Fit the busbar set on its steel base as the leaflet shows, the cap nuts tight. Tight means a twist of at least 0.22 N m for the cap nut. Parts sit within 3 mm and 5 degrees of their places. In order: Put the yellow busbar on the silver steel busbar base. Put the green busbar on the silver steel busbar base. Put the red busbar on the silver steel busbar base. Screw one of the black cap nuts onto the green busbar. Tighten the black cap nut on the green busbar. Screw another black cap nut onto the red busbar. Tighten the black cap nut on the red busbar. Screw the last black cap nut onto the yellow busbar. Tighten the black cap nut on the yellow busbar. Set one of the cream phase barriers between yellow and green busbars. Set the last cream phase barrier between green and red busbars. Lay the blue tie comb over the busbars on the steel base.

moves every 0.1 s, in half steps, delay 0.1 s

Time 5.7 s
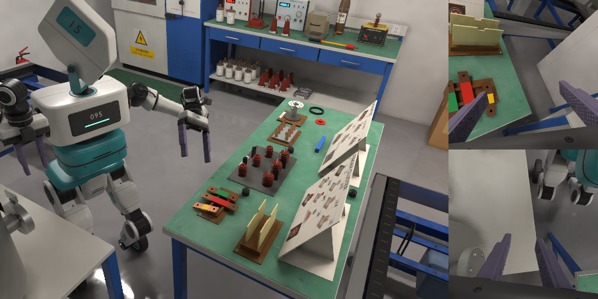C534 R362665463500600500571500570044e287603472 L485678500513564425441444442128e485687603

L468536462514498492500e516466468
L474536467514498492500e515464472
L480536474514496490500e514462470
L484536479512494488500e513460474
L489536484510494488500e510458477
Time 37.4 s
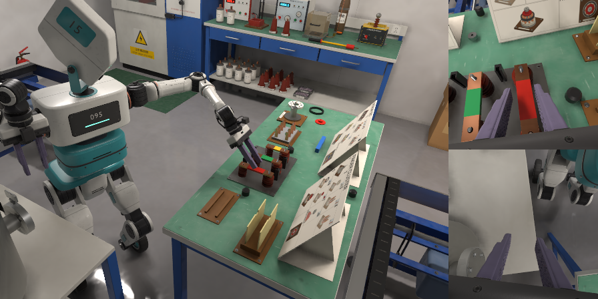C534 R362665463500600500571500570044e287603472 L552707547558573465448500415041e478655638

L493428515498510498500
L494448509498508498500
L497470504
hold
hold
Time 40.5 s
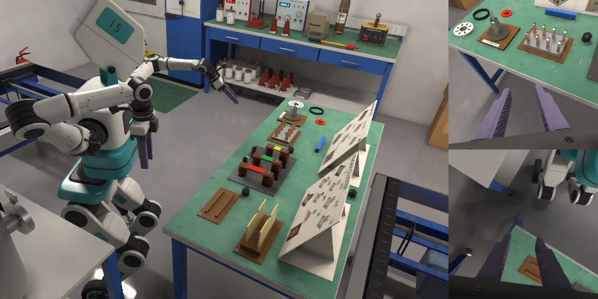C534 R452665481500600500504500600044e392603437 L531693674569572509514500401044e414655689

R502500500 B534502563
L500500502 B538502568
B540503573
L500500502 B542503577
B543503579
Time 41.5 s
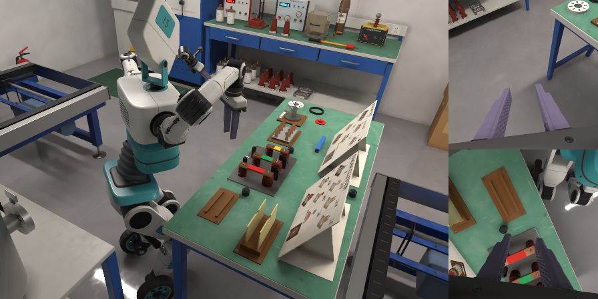C534 R523665539500600500450500587044e496603469 L487693743553572544564500423044e379655694

B534502563
L500500500 B531502556
B527501548
L502500500 B522501539
B516500530
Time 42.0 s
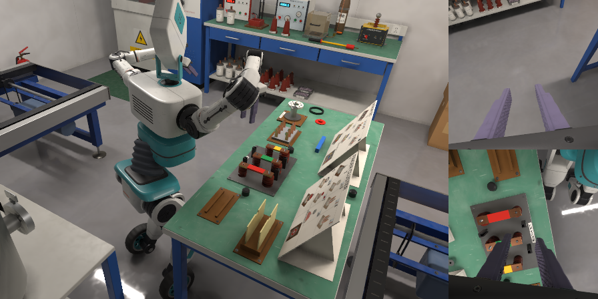C534 R538665566500600500435500576044e523603490 L464693760544572554577500437044e368655691

B511500520
R499500496 L500498498 B505500510
L502498498
hold
hold
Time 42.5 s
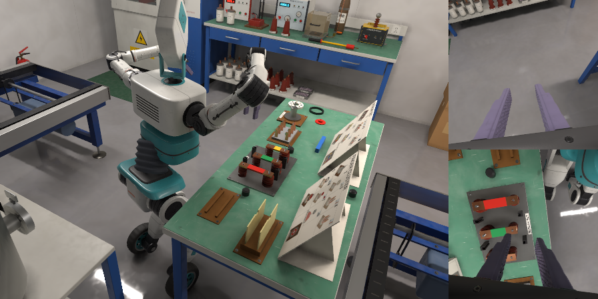C534 R541665573500600500431500572044e531603498 L458693763541572556581500441044e365655690

hold
hold
hold
B500500498
B500500487
B500500473
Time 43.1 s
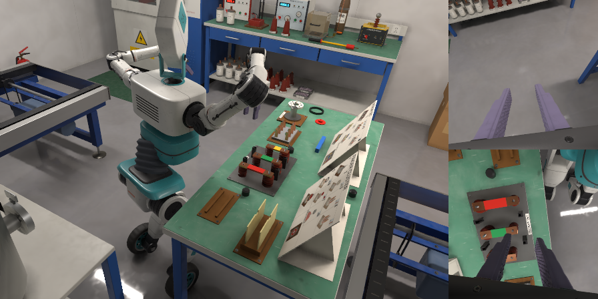C534 R541665571500600500432500573044e530603497 L461693763542572555580500440044e367655691

R500500498 L502500498 B500500466
B500500473
L500500500 B502500491
R500500502 L498500502 B510500509
B522500522
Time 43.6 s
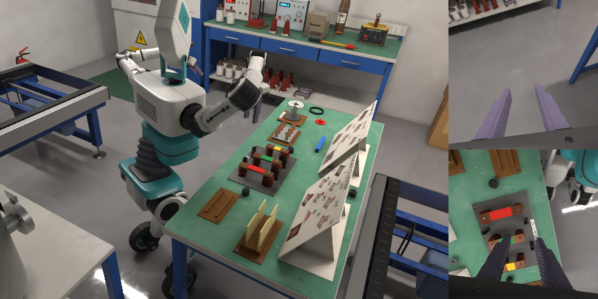C534 R542665566500600501437500577044e527603493 L473693762545572553576500435044e375655697

L500502502 B535501533
R503502505 B547502543
B555503550
L499504504 B560503555
B562503558
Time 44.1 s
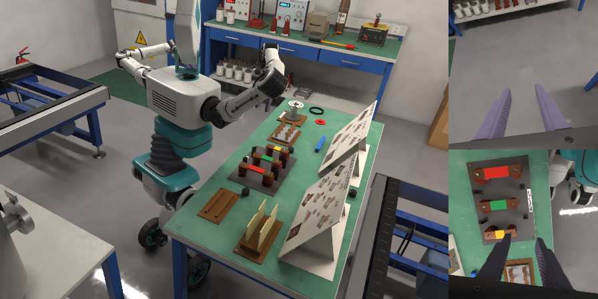C534 R561665601500600500425500566044e558603526 L461693783536572559586500448044e374655701

B562503558
B559503554
B553503548
B543502540
L500498498 B532501530
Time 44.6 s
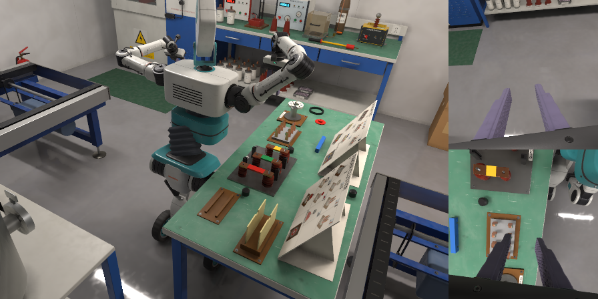C534 R575666644500600500413500550044e587603570 L442693804524572565594500466044e373655707

B520500519
hold
R501498496 L502498498
hold
hold
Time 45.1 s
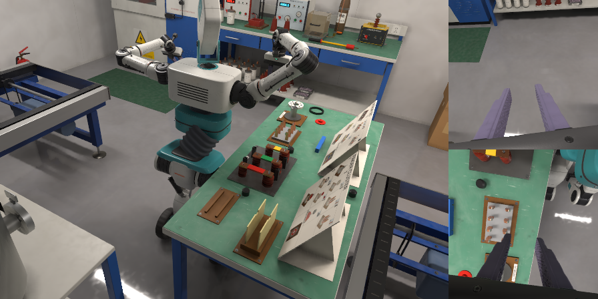C534 R577665651500600500412500547044e591603578 L438693806522572566595500469044e373655708

R500502502
hold
hold
hold
R520504493498508500506
R541506485496518501500
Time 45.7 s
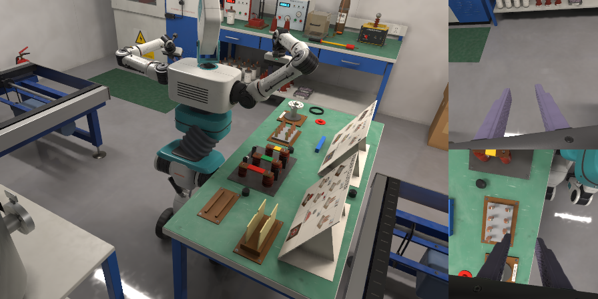C534 R577666651500600500412500548044e591604577 L438693806522572566595500469044e373655708

R567510478496526501500
R586512473494532499500
R593512472494536499500e511524482
R590508474496536499500e509520483
R583504481501532496500e509520485
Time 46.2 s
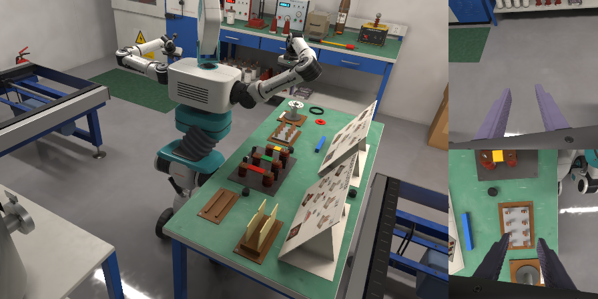C534 R595668645498600496426501568050e595610573 L439693806522572566595500469044e373655708

R576500485503526494500e506518487
R584498485507528495500e505518485
R595496483509532494500
R589494482510528492500
R576494483507524493500
